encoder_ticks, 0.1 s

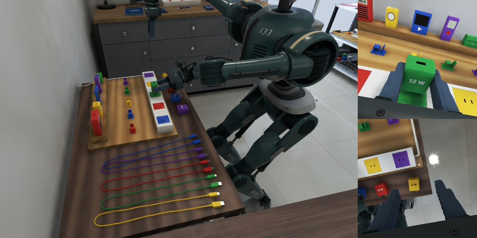R joints 134 61 -122 93 108 -92 -153, 468 -373 239, 10 1 -100, 0 -100 -1, 53. L joints 84 -12 -117 89 13 -95 -61, 502 -125 73, 97 -2 -26, -1 -100 1, 37. Torso joints 286. Base. Camera 633 794 614, -20 -76 -62, -97 25 0
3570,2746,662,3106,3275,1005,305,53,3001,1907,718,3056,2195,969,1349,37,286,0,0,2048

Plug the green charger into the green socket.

3569,2745,662,3105,3275,1005,304,53,2992,1905,712,3047,2192,974,1352,0,286,0,0,2048
